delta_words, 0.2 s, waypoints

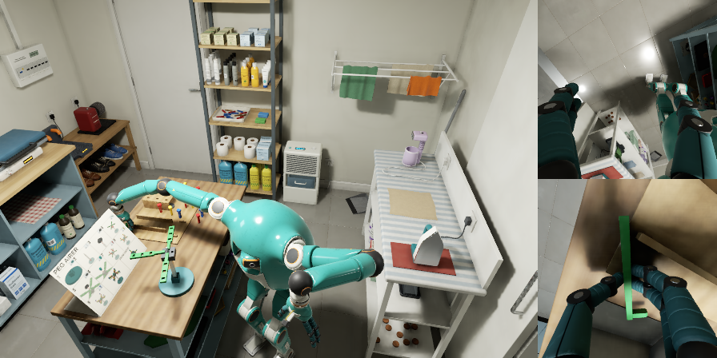R -827 1351 1400, 2 100 0, 94 -2 34, 5, tips 0 -11 145, 12 11 146, -12 11 146. L 80 1071 643, 0 100 0, -75 0 66, 126, tips 0 75 145, 12 -74 147, -12 -74 147. Base. Camera 2201, -1 58 81, 100 2 0

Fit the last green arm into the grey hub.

R right 0 close 5t500514494i500490496m500490496 L right 0
